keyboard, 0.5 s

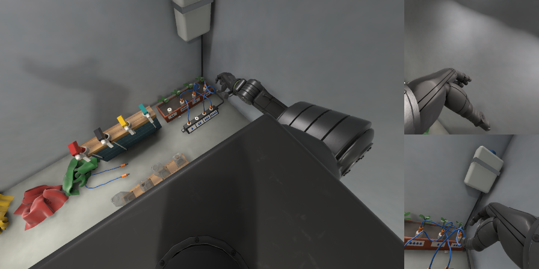R 73 489 472, -42 86 29, -17 -39 91, 18, tips 12 18 104, 13 61 105, 5 36 62, -8 33 55, -18 33 50. L -447 73 101, 3 31 95, 100 3 -5, 81, tips 13 10 103, 18 -89 104, 3 -89 105, -11 -90 102, -24 -88 86. Base. Head -34 66. Camera 783, 0 91 41, 100 0 0

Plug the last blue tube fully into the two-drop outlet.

R> d3 f3 s34 i2 q1 j1 L> s1
